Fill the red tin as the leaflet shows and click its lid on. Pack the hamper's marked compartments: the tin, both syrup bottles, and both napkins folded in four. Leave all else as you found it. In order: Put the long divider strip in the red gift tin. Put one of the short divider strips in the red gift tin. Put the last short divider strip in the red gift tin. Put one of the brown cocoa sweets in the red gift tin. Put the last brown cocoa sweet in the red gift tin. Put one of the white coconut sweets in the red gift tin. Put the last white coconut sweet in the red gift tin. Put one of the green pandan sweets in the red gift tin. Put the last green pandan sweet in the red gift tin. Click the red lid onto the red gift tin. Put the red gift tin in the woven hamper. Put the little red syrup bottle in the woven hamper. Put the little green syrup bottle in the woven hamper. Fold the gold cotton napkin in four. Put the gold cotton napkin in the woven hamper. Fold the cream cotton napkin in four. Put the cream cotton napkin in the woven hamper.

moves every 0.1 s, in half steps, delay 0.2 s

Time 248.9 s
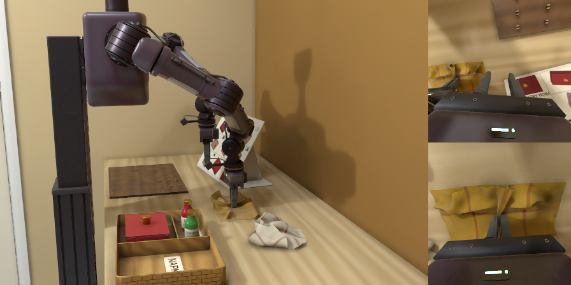C511 R517640667500600500483500598006e506536602 L494609713500600500504500600039e457500763

hold
hold
hold
hold
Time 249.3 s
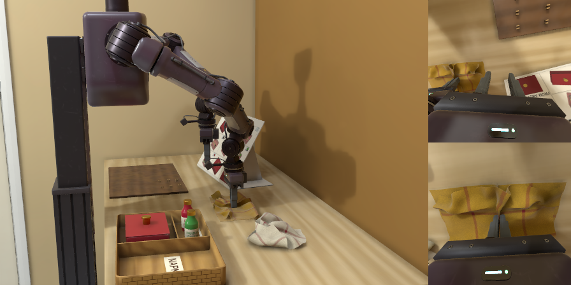C511 R517640667500600501482500598003e506536601 L494609713500600500504500600039e457500763

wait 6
R498494496
R498484496
R498472499e510484500
R498464499
R500462497
R500462497
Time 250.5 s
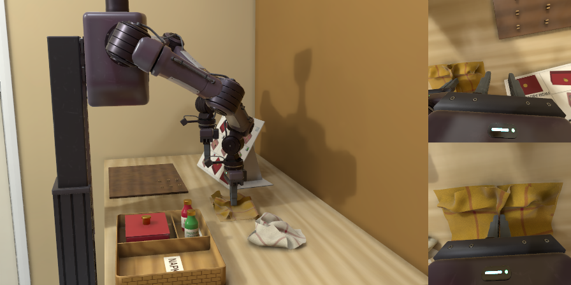C511 R516637667500600500482500598003e507534601 L494609713500600500504500600039e457500763

R497462498
R498462499
R500470497
R498480496
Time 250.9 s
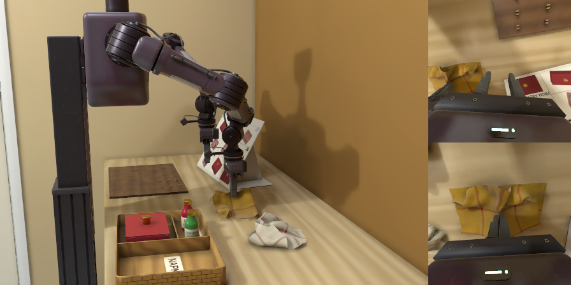C511 R516628667500600500483500598003e510530598 L494609713500600500504500600039e456500763

R497488498
R498494499
hold
hold
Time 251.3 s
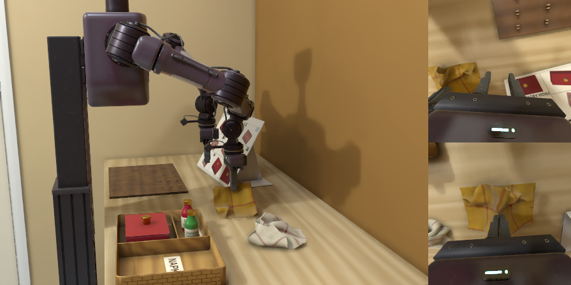C511 R516624667500600500483500598003e510529598 L494609713500600500504500600039e456500763

hold
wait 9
R498488496
R498476496
R500462497
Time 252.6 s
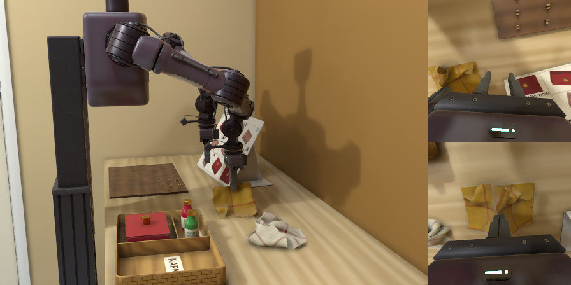C511 R516624667500600500483500598003e510529598 L494609713500600500504500600039e456500763

R500454497
R500450497e510474500
R498450496e513462502
R498450496e515454503
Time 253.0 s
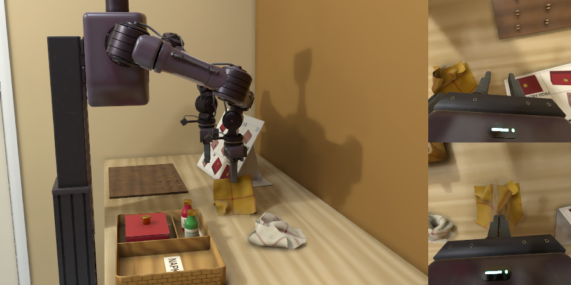C511 R517614667500600500483500598003e512525596 L494609713500600500504500600039e456500763

R497450493e514454500
R497450488500496500500e513450495
R497452483500492500500e513448489
R498454479500490500500e511446488
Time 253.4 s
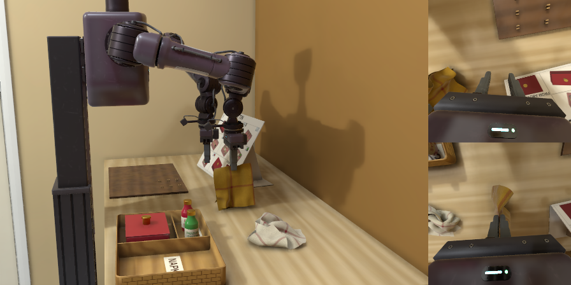C511 R516603666500600500481500598003e516514595 L494609713500600500504500600039e456500763

R497458476499488502500e508452486
R498464479499490502500e505458486
R499474484500494500500e503468490 Le508494496
Re501484498
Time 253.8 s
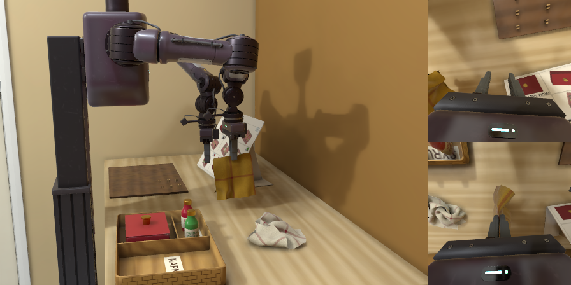C511 R516594661500600500474500596003e518503591 L494609713500600500504500600039e456500763

R498496496
hold
hold
hold
